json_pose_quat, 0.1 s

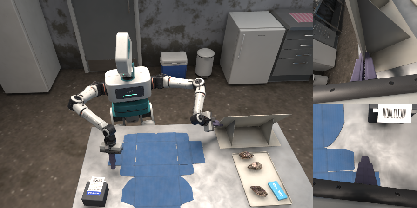R 625 -165 42, 30 -5 -95, -34 -94 -6, 0. L 451 594 93, -22 80 -56, 86 -11 -50, 3. Base. Camera 1539 -30 1333, -74 12 -66, 17 98 -2
{"right": {"position": [0.625, -0.165, 0.042], "rotation": [0.005, -0.972, 0.178, -0.155], "gripper": 0.000}, "left": {"position": [0.451, 0.594, 0.093], "rotation": [0.443, -0.731, -0.496, -0.152], "gripper": 0.003}, "base": [0.000, 0.000, 0.000]}

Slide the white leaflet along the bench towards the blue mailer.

{"right": {"position": [0.625, -0.166, 0.042]}, "left": {"position": [0.436, 0.583, 0.093], "rotation": [0.443, -0.733, -0.493, -0.154], "gripper": 0.000}}
